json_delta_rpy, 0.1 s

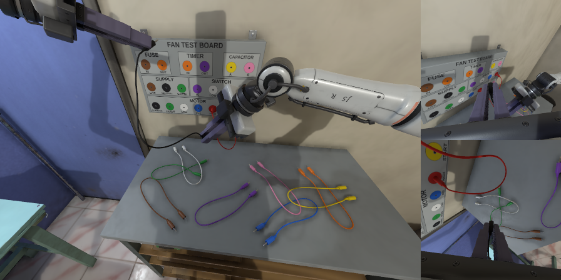R 530 15 201, 26 55 -79, -87 -22 -44, 11. L 571 153 449, 49 -77 -41, -68 -63 36, 11. Base. Head 0 40. Camera 155 0 504, 77 0 -64, 0 -100 0

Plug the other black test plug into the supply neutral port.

{"right": {"position": {"x": 4.7, "y": -0.5, "z": 4.8}, "rotation": {"roll": -2.6, "pitch": -4.6, "yaw": 2.4}, "grip": 0.00}, "left": {"position": {"x": 7.4, "y": 13.4, "z": -21.7}, "rotation": {"roll": -1.3, "pitch": 2.7, "yaw": 3.1}, "grip": 0.00}}
